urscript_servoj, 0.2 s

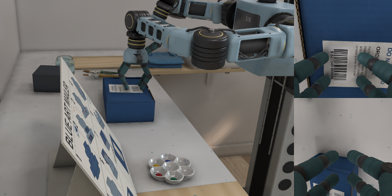R joints 84 53 -70 127 -105 97 69, 448 -162 172, 38 2 -93, -92 -3 -38, 10, tips 18 -13 131, 19 13 131, -19 13 131, -19 -13 131. L joints 84 17 -82 81 -98 95 65, 510 30 89, 3 0 -100, 100 3 3, 37, tips 18 27 131, 19 -26 131, -19 -25 131, -19 27 131. Torso joints 638. Base. Camera 635 1110 486, -15 -91 -38, -99 14 5
servoj([1.4691, 0.9262, -1.2166, 2.2222, -1.8275, 1.6903, 1.1989]) # right
rq_move(232) # right
set_thumb([0.018, -0.013, 0.131]) # right
set_index([0.019, 0.013, 0.131]) # right
set_middle([-0.019, 0.013, 0.131]) # right
set_ring([-0.019, -0.013, 0.131]) # right
servoj([1.4699, 0.2934, -1.4250, 1.4120, -1.7142, 1.6552, 1.1378]) # left
rq_move(171) # left
set_thumb([0.018, 0.027, 0.131]) # left
set_index([0.019, -0.026, 0.131]) # left
set_middle([-0.019, -0.025, 0.131]) # left
set_ring([-0.019, 0.027, 0.131]) # left
set_torso([0.638])
set_base([0.000, 0.000, 0.0000])

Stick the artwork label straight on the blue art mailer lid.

servoj([1.4705, 0.9260, -1.2163, 2.2241, -1.8268, 1.6930, 1.2011]) # right
set_index([0.019, 0.013, 0.130]) # right
set_middle([-0.019, 0.014, 0.131]) # right
set_ring([-0.019, -0.014, 0.131]) # right
servoj([1.5110, 0.3113, -1.3944, 1.4302, -1.6788, 1.7045, 1.1386]) # left
rq_move(172) # left
set_thumb([0.018, 0.026, 0.131]) # left
set_middle([-0.019, -0.026, 0.131]) # left
set_ring([-0.019, 0.026, 0.131]) # left
set_base([0.000, 0.000, 0.0003])
